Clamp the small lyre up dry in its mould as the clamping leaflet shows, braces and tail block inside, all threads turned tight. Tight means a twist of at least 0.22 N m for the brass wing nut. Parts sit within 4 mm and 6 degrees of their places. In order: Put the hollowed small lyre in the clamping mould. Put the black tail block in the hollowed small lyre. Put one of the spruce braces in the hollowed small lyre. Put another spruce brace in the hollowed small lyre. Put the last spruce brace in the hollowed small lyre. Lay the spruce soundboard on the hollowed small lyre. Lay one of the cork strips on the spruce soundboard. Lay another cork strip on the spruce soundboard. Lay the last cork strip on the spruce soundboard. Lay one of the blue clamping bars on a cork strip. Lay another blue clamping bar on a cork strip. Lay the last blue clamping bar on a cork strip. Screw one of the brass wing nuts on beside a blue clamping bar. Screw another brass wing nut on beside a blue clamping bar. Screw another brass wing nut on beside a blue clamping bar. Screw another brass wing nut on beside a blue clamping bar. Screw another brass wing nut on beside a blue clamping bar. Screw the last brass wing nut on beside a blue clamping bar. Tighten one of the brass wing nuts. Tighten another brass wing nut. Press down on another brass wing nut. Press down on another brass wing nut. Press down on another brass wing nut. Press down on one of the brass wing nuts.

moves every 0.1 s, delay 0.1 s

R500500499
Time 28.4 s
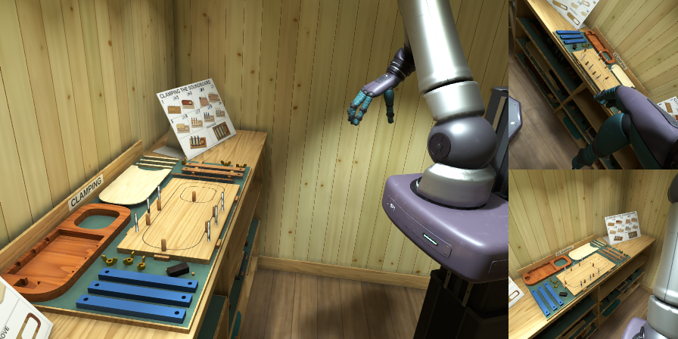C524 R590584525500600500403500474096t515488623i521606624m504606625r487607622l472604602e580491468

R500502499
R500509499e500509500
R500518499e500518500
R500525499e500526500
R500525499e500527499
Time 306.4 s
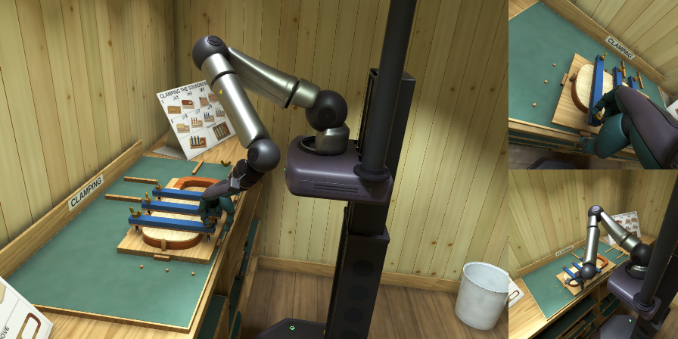C524 R478640466500600500408500539027t515516624i515572625m507543574r490540566l479540559e472541526

R508499527i500505501
R515500521i500506501
R514500513i499505500
R509500507
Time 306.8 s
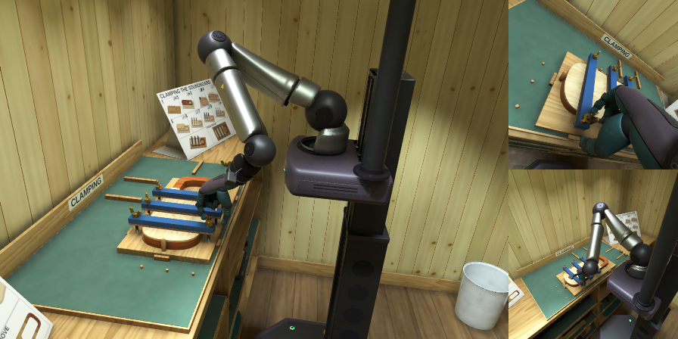C524 R479640473500600500408500538030t515516624i516579626m507543574r490540566l479540559e474539531

hold
Ri498498500
Ri498497500
hold
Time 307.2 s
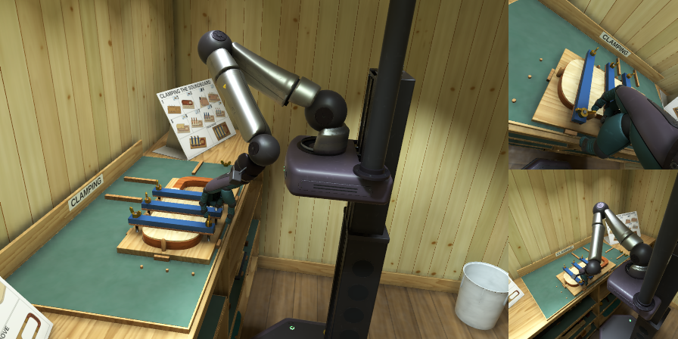C524 R481640474500600500408500538031t515516624i515581626m507543574r490540566l479540559e474539531

Ri500496499
R504499501i500496499
R506499501i500496499
R508499500e497504499
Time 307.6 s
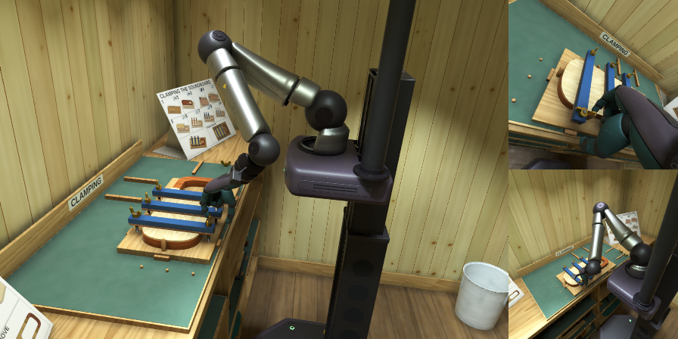C524 R481640474500600500408500538030t515516624i514579625m507543574r490540566l479540559e474539531

R509499500i500496500
R509499499
R509499499i501496500
R509500498
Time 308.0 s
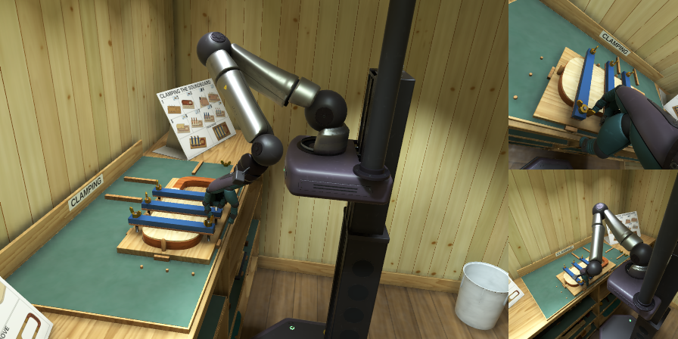C524 R483640474500600500408500539030t515516624i514578625m507543574r490540566l479540559e473541529

R509500497i501496500
R508500496
R507499495i500495500
R507499494
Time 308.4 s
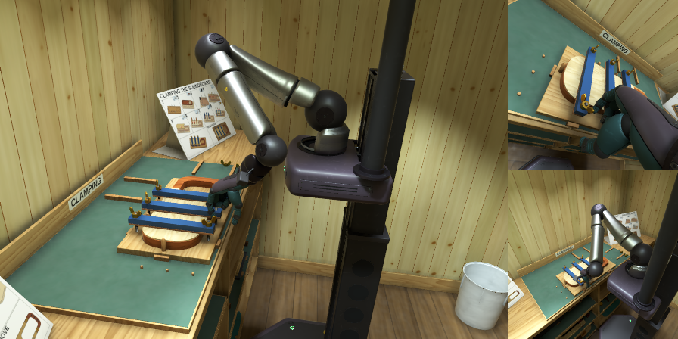C524 R485640473500600500408500539030t515516624i515579626m507543574r490540566l479540559e472541527

R506499493
R505500493i501494499
R503500492500504500500
R501500492500508500500
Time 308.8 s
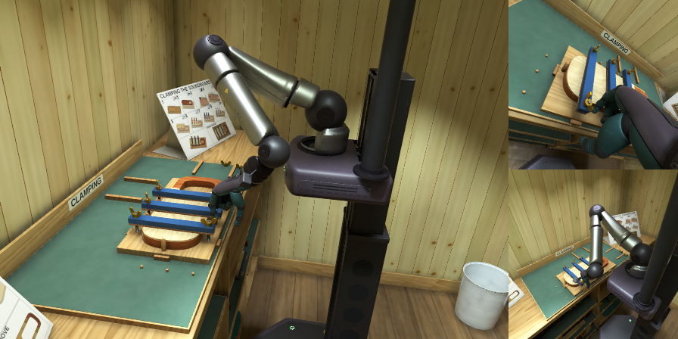C524 R487640471500600500408500539029t515516624i514577625m507543574r490540566l479540559e471542523

R500499491499512500500
R499499491499513500500i502496500
R499499492499514500500i502497500e496510489
R498499492500514500500
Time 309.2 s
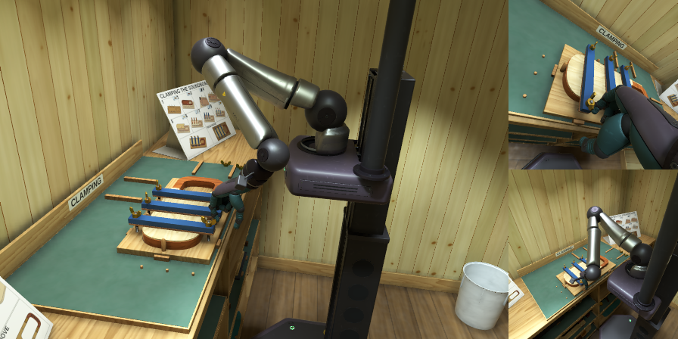C524 R486640469500600500413500550029t515516624i515576625m507543574r490540566l479540559e470544520

R498499491500514500500
R497499491500514501500
R497499491500514501500i501497500
R496499492500514500500
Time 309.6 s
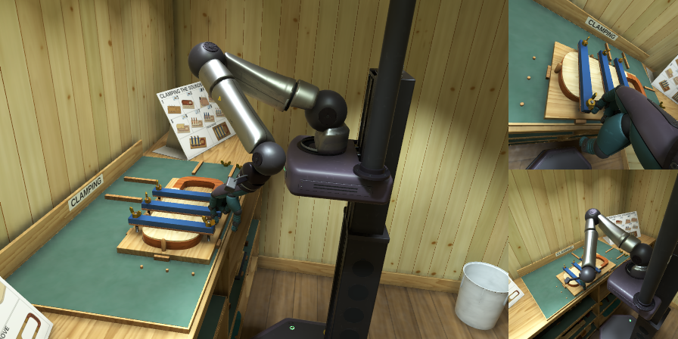C524 R486640466500600500422500562029t515516624i515577625m507543574r490540566l479540559e469547516

R495499492499513500500i501497500
R495499493499512500500e502497490
R495499493499510501500i502497500e503493489
R494499493500508501500e503490489
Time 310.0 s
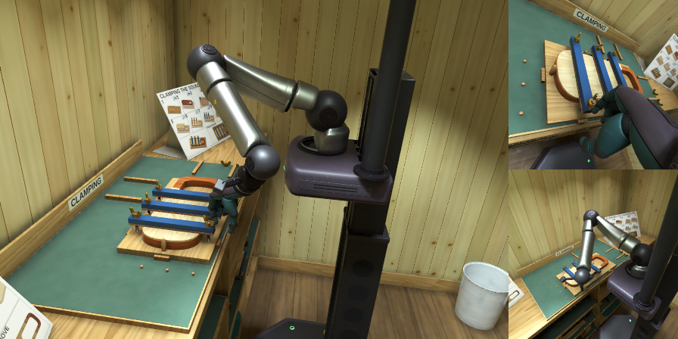C524 R484640464500600500432500573029t515516624i514577625m507543574r490540566l479540559e469546513

R493499493500506501500e502493492
R492499493
R491499494
R490499495i503498500
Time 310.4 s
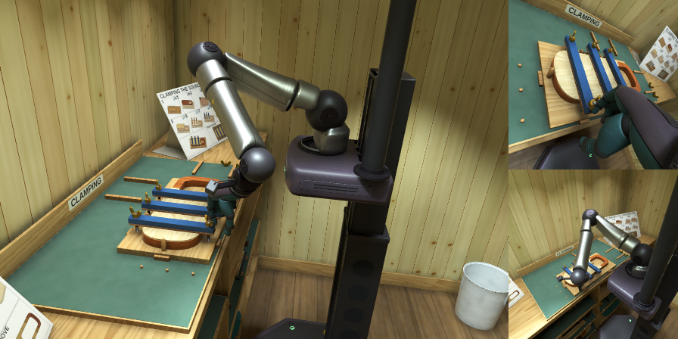C524 R483640463500600501437499578029t515516624i514577625m507543574r490540566l479540559e469545511

R490499496499499500500
R489499497
R487499497
R500500500500500500500i504501501
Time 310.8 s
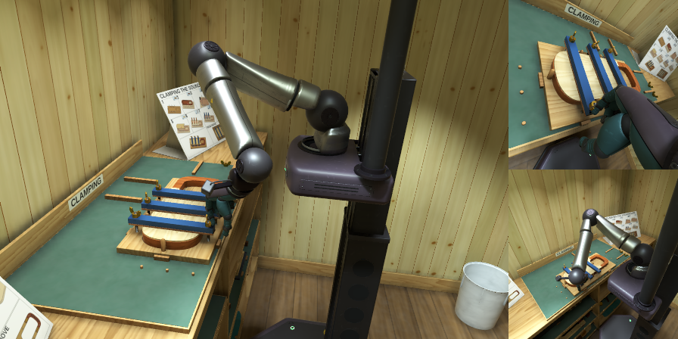C524 R482640463501600501438500578028t515516624i514574625m507543574r490540566l479540559e469545512

hold
Ri504503501
Ri503502500
hold
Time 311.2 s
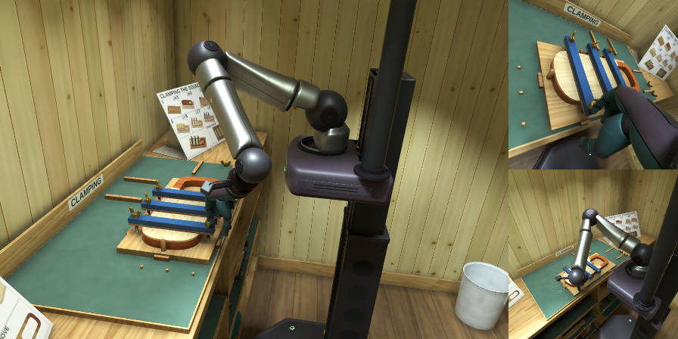C524 R482640463501600501438500579028t515516624i516576626m507543574r490540566l479540559e469544511

Ri502502500
R499500500
R500500500i501503501
R502499502
R504496505i500502500
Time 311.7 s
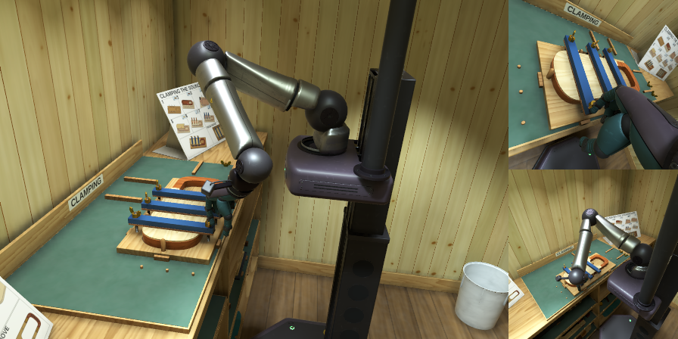C524 R483640463501600501438500578029t515516624i517577626m507543574r490540566l479540559e469544511

R505490508t500505500i499496500
R504478510e512472509
R504470517500501500500t500505500i498495500e517463516
R503473533500503500500t500504500i499494500e519462531
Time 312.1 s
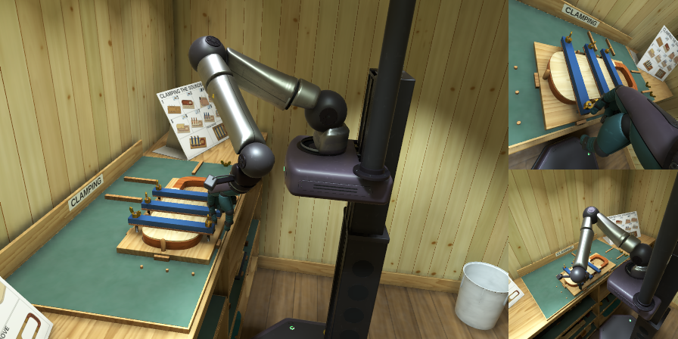C524 R483635465501600501438500578023t515521624i516573626m507543574r490540566l479540559e472538513

R503483551500505500500t500501500i500497500e519471547
R502494565500507500500t501514497i502485497m500500499r500500498l500500499e519480558
R503502572500507500500t500502499i500496499m499500500r500499500l500499500e521485562
R503506574500507500500t500500501i499501500r500500501e524488563
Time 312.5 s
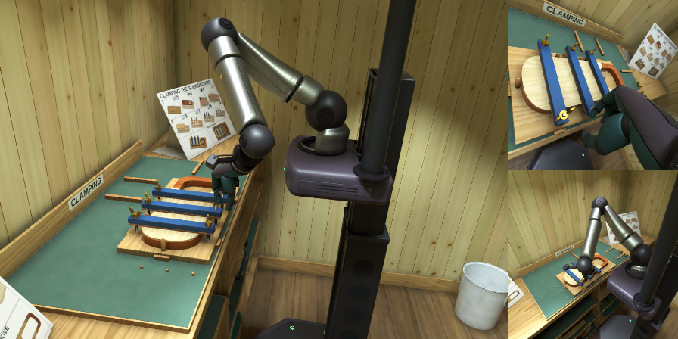C524 R484631483501600500443500582008t516529623i516562624m506543574r490540565l479539559e479530529

R504508574500507500500m500500501r500500501l500500501e529488562
R504509574500507500500t500498501e534493565
R504510574501507500500e538497567
R504510574501507500500i500501500e546496565
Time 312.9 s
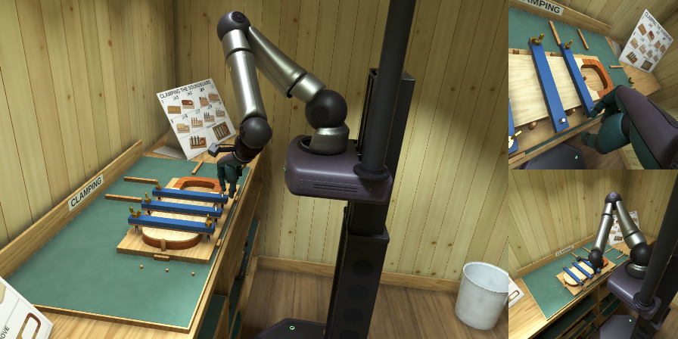C524 R486634506501600500449500586016t515525625i515568625m506543575r490540566l478539560e489527550

R504510573500507500500e553492559
R504509573500507501500e559488552
R504509573500508501500e563487545
R504509574501507500500e565487538
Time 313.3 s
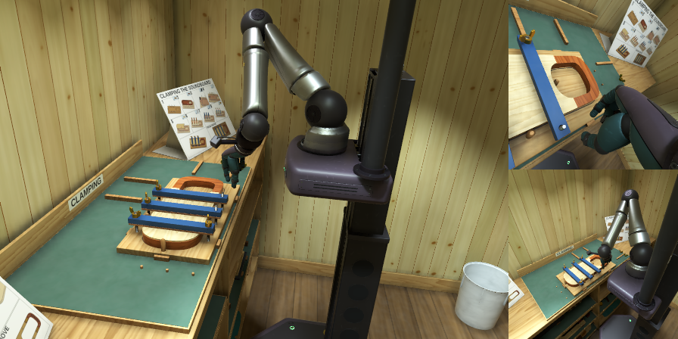C524 R487637529501600500456500590016t515525625i515569625m506543575r490540566l478539560e507524567

R504510574501507500500
R504509574501507500500
R504509573500507501500
R504509573500507501500
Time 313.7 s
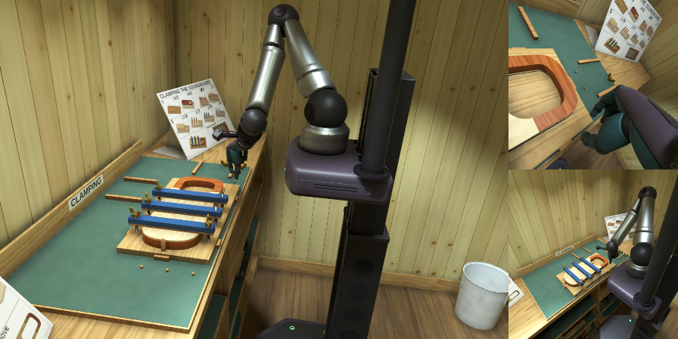C524 R488640552501600500463500593016t515525625i515569625m506543575r490540566l478539560e527520575

R504509573501507500500
R503510573501508500500e539499511
R503509573501508500500
R503510573500507501500
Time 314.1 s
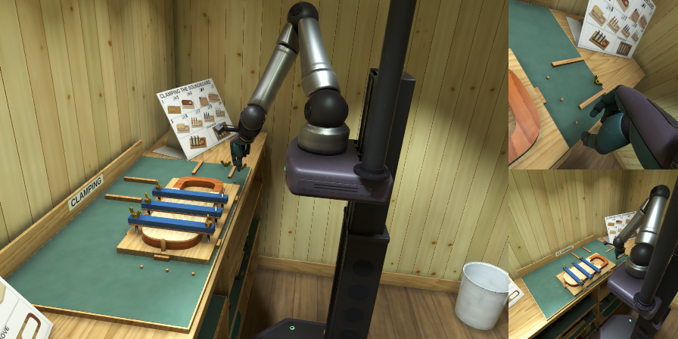C524 R490644575501600500471500596016t515525625i515569625m506543575r490540566l478539560e540519578

R503509571501507500500
R503509566501506500500
R502509557501506500500
R502511547
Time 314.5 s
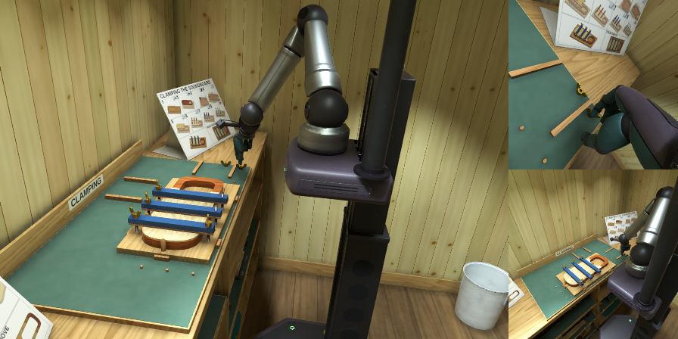C524 R491647596501600500477500597016t515525625i515569625m506543575r490540566l478539560e546521580

R502511535500503501500
R502508521500502501500
hold
hold
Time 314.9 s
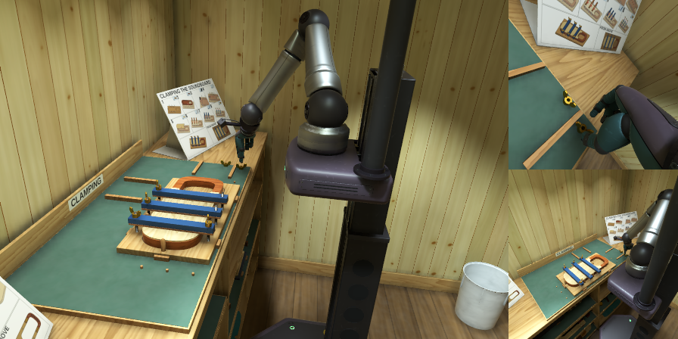C524 R492650605500600500480500598016t515525625i515569625m506543575r490540566l478539560e548524582

R500500499
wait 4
R500499498
R500499497
hold
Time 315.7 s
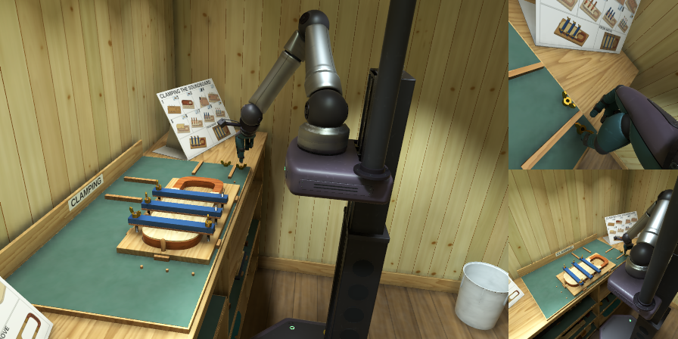C524 R492650605500600500480500598016t515525625i515569625m506543575r490540566l478539560e548524583

hold
hold
R504505500
R506511501500501500500
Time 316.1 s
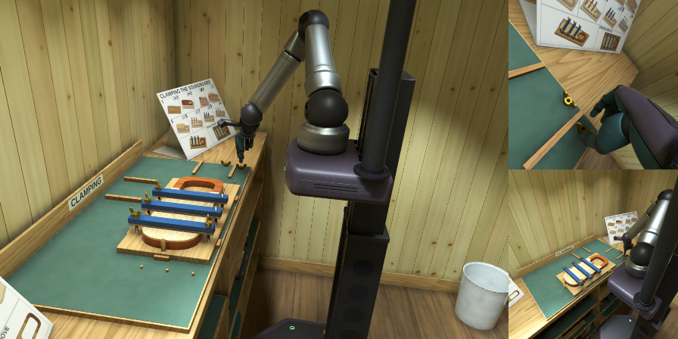C524 R492650605500600500480500598016t515525625i515569625m506543575r490540566l478539560e548524583

R507518501
R504521501
R502520500500501500500
R501516500
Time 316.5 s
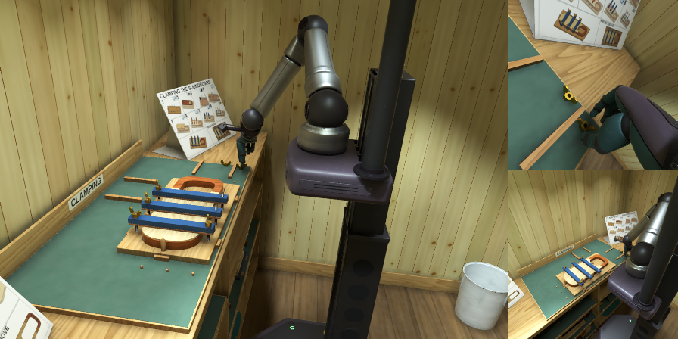C524 R493656605500600500481500598016t515525625i515569625m506543575r490540566l478539560e548530586

R501510499
hold
hold
Rt500506500i500496500
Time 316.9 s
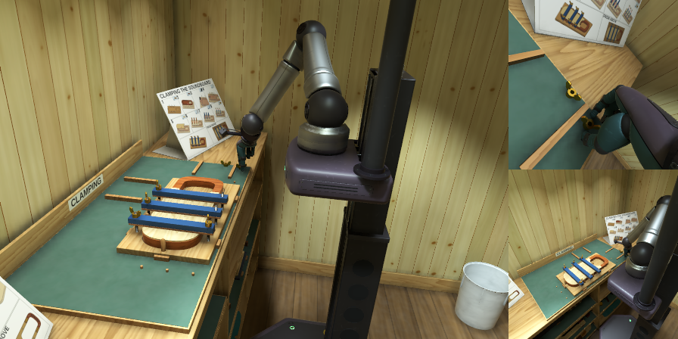C524 R493659605500600500482500598016t515525625i515569625m506543575r490540566l478539560e547533588

hold
Rt500506500i500495500
Rt500504500i500495500
Rt500502500i500499500
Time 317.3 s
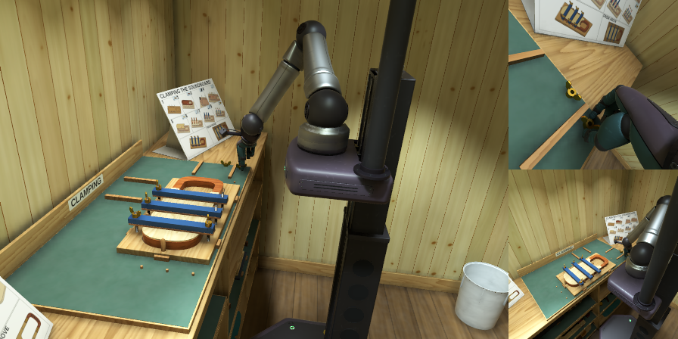C524 R493659605500600500482500598007t515531625i515563625m506543575r490540566l478539560e547533588

Rt501512497i502489497m500500498r500500498l500500499
Rt502522492i503481493m500500497r500500497l501500497
Rt502524491i503478491m500500497r500500497
Rt502520492i503480492m500500497r500500497l501501497
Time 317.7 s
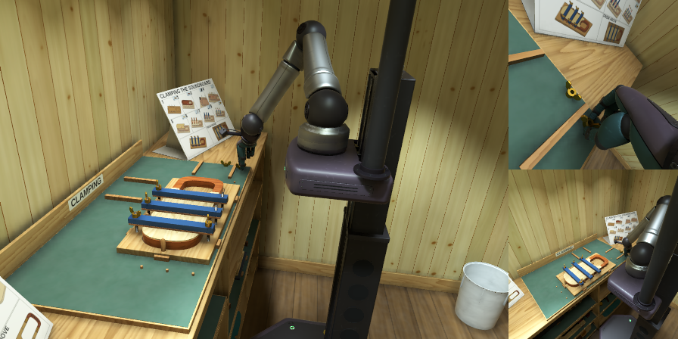C524 R493659605500600500482500598002t515535624i515561625m506543572r490540564l479539557e547533588

Rt501512496i502487496m500500497r500500497l501500497
Rt501506498i501493498m500500497r500500497l500500498
Rm500500497r500500497l500500498
Rt501506498i501493498m500500497r500500497l500500498
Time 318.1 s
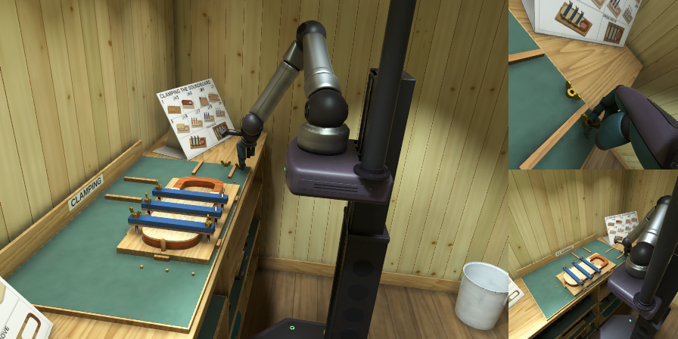C524 R493659605500600500482500598003t515534624i516561625m507544568r490540560l479540555e547533588

Ri501494498m500500497l500501498
Rt501506499m500500497r500501498l500501498
R500499499
R500497499
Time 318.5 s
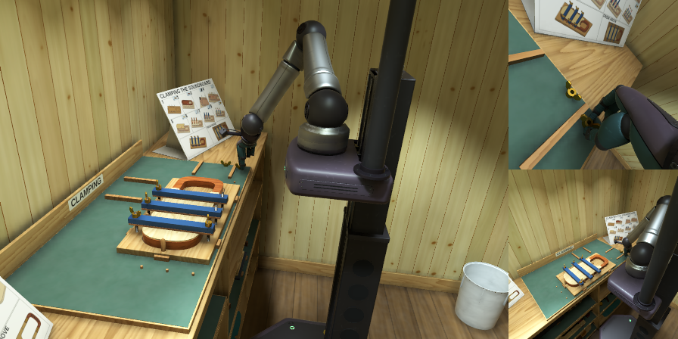C524 R493659605500600500482500598003t515534624i516561625m507544565r490541558l478541552e547533588

R500494498t501508498m500501498r499501499l500501499
R500488494500499500500
R499483487500498500500t501507498m500501499r500502499
R498481472500496500500t501506498m500500501r500501500
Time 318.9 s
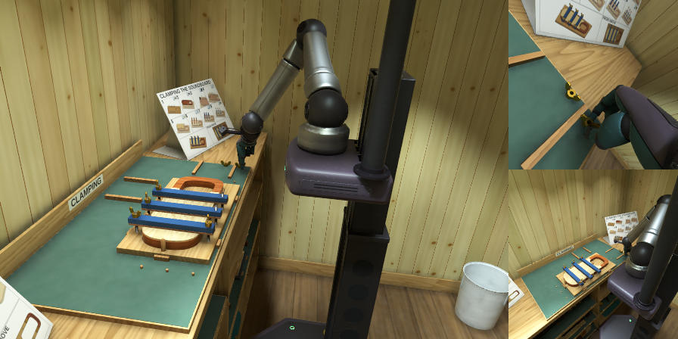C524 R493656604500600500481500598004t515534624i516561625m507545563r490542557l478542551e547530586

R496480456500495500500t501505498i501495499l501500501
R495482442500493500500r500500501
R493482433500492500500t501506499i501494499m500500501
R493483428500491500500t501506499i501493498e479492492
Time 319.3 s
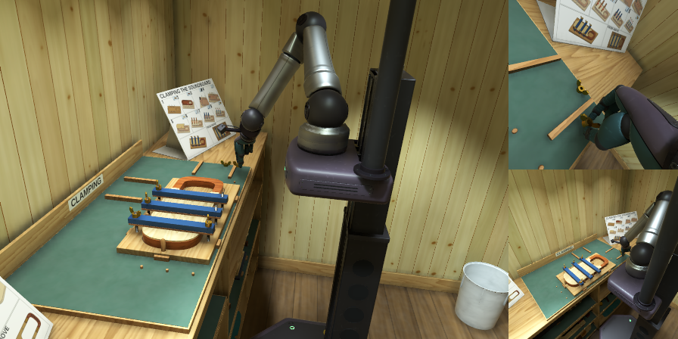C524 R491650589500600500475500597004t515534624i516561625m507544564r490542557l479542552e544525583

R493483427500491500500m499500500r500500499e475494492
R493484426500490500500m500500499l500500499
R493484426500490500500i501495499m499500500l500499500
R493484426500490500500t500504499i500496499m500500501r500500501l500499501
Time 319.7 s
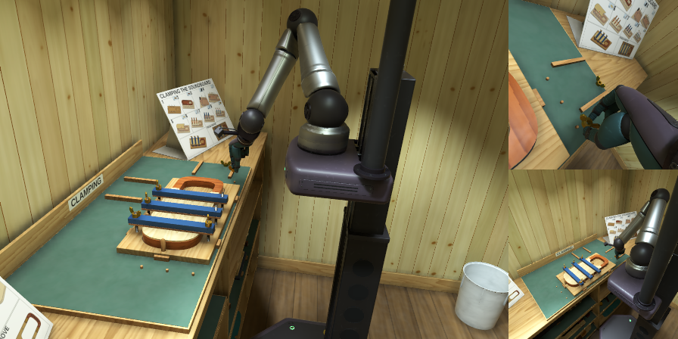C524 R488645566500600501465499594004t515534624i516561625m506544564r490542557l478541552e535523580

R494484427500491500500m500500502r500500502
R494484427499491500500i500496499m500500503r500500503l500500502
R494484427499491499500t501504499e448505475
R493484426499491499500e445506471
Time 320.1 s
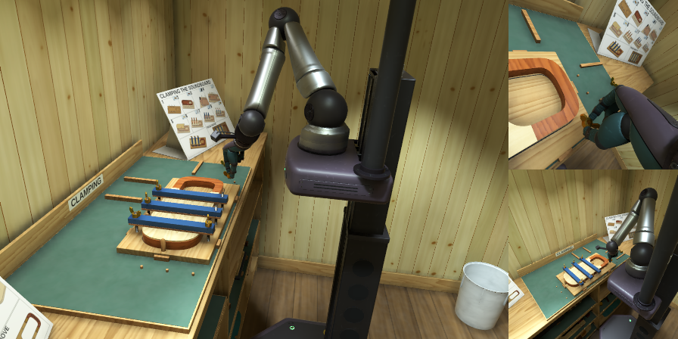C524 R484640543500600501456499590004t515534624i515561625m506544567r490542560l478541554e519524574

R494484426500490499500m500500501r500499501l501499501e443508466
R494484426500490500500t500503499i500497499m500499502e444508460
R494484427500490500500t500502499i500498499r500499501l501499501e447507455
R494485428499491500500m500500502r500500502l500500501e451507452
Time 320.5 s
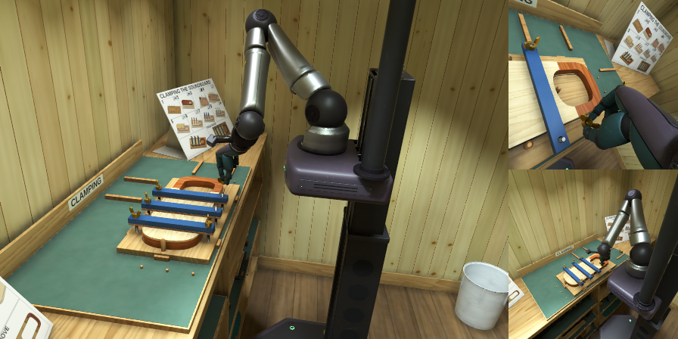C524 R481635520500600501447499585004t516534624i515562625m506543568r490541561l479540555e501526563

R494487430499491500500t500504499i501495499e455508450
R495491435499492500500t500508498i501491498m500501500r499500500e460510451
R496497443500493500500t501514496i502486496m500500498r499501498l500501498e464512454
R498507459500495500500i502486495m500500497r500500497
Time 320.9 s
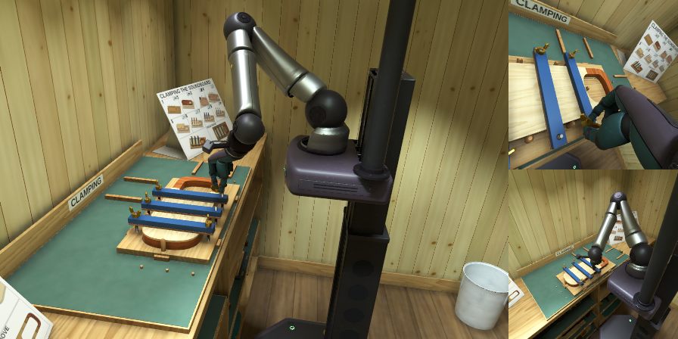C524 R478632499500600501439500579003t515535624i516560625m506544569r490541561l478540555e487529548

R499515475500496500500t501507498i501494498m500500497r500501497l501501498
R500515489t500503499i500497499l500500498
Rl501500500
Rm500500501r500500501
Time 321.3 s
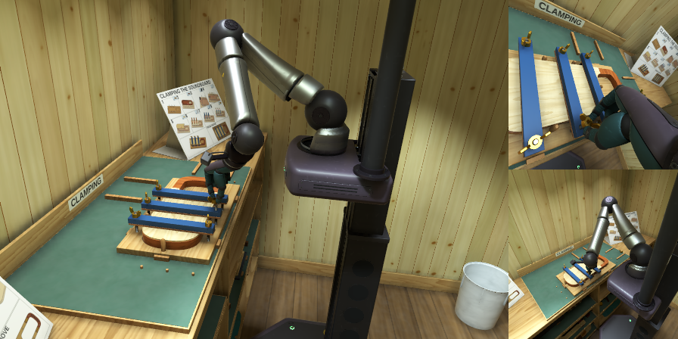C524 R478636493500600501437500577003t515534624i515561625m506544566r490542558l478541553e481533541

hold
hold
Rm500500501l500499501
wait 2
R502499502
hold
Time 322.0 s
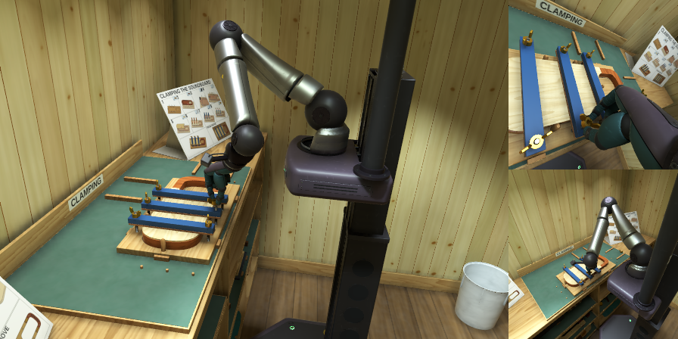C524 R478636493500600501436500577003t515534624i515561625m507544567r490542560l478540554e481533541

hold
hold
hold
R503502502499500503500
R505503502498500505500
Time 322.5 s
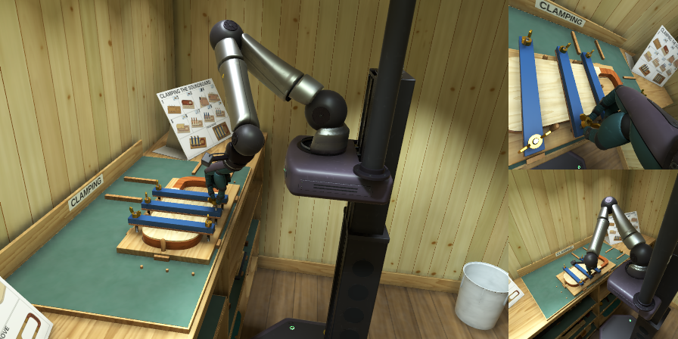C524 R478636493500600501437500577003t515534624i515561625m507544567r490542560l478540554e481533542

R505504502498500505500
R504503501
R502503502
R502503502
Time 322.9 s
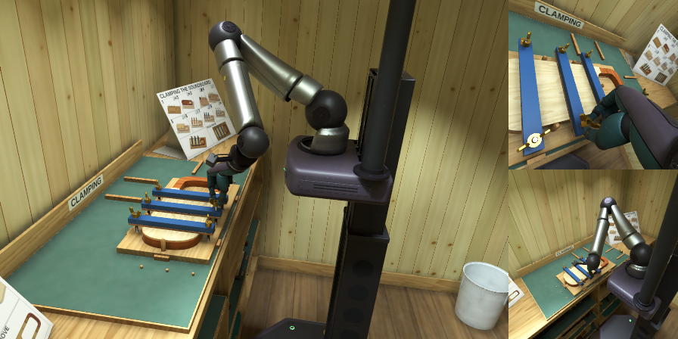C524 R479638493496600499437498577003t515534624i515561625m507544567r490542560l478540554e480534541

R501503503
R501503502
R501503502
R501504501
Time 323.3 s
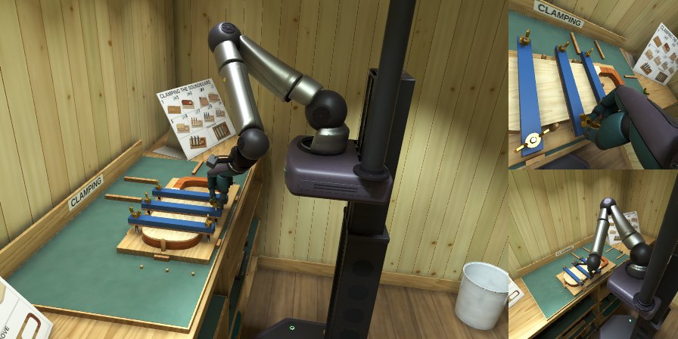C524 R479639494496600499437498577003t515534624i515561625m507544567r490542560l478540554e480535541

hold
hold
hold
hold
R502501500500500501500
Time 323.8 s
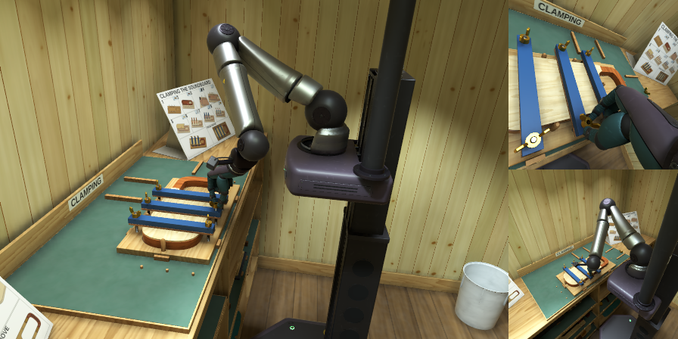C524 R479640494496600499437498577003t515534624i515561625m507544567r490542560l478540554e479535540

R502503500
R502505500
R501505500t500503499i501497499r500500501
R502503500t500501500i500499500r500500501
